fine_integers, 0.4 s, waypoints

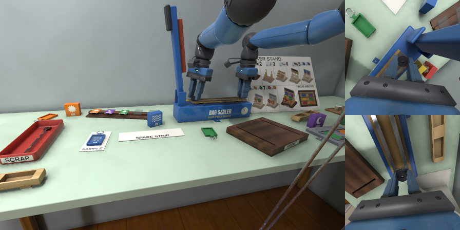R 570 -70 102, 0 0 -100, 99 -11 0, 26. L 570 166 104, 0 15 -99, 86 51 7, 27. Base. Camera -110 443 299, 90 -24 -37, -25 -97 3
56993,-7014,10240,23351,20943,2,2563,57039,16570,10353,-15125,-26595,-1982,2662,0,0,0

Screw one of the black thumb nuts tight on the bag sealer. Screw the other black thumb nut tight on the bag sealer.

57020,-7015,10305,23354,20940,0,3763,57060,16539,10301,-15321,-26475,-2103,3762,4,-3,-2
